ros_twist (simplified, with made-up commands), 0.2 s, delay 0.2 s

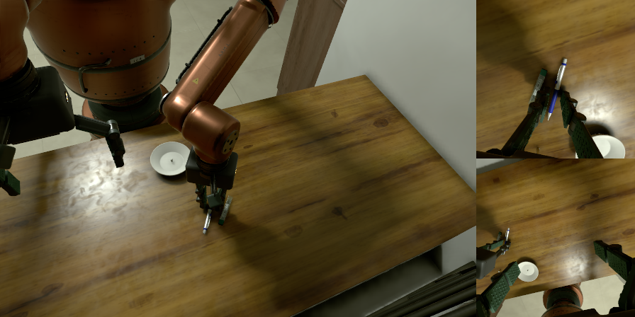R 697 -118 1017, 0 0 -100, 0 -100 0, 138. L 707 117 779, 0 0 -100, -53 -85 0, 24. Camera 1020 -5 1447, -50 29 -82, 39 92 9

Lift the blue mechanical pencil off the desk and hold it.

right_twist: {linear: {x: 0.000, y: 0.000, z: 0.000}, angular: {x: 0.00, y: 0.00, z: 0.00}}
right_gripper: {position: 0.138}
left_twist: {linear: {x: 0.003, y: 0.000, z: -0.023}, angular: {x: 0.00, y: 0.00, z: 0.00}}
left_gripper: {position: 0.024}
